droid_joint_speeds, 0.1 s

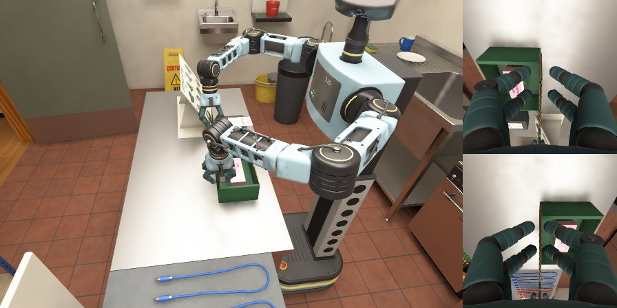R joints 89 47 -94 98 98 -75 -131, 491 -145 189, -1 24 -97, -100 -2 1, 11, tips 18 -14 129, 19 13 128, -19 13 128, -19 -12 128. L joints 97 48 -105 99 103 -70 -131, 488 156 189, -1 -24 -97, 100 1 -2, 23, tips 18 20 132, 19 -19 131, -19 -19 131, -19 19 131. Torso joints 798. Base. Camera 541 775 834, -11 -74 -66, -99 13 2

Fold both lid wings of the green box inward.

[0.00, 0.00, 0.00, 0.00, 0.00, 0.00, 0.00, 0.81, 0.000, -0.034, 0.006, 0.000, 0.046, 0.013, 0.000, 0.041, 0.010, 0.000, -0.060, 0.011, 0.00, 0.00, 0.00, 0.00, 0.00, 0.00, 0.00, 0.79, 0.000, 0.000, 0.000, 0.000, 0.000, 0.000, 0.000, 0.000, 0.000, 0.000, 0.000, 0.000, 0.000, 0.000, 0.000, 0.00]
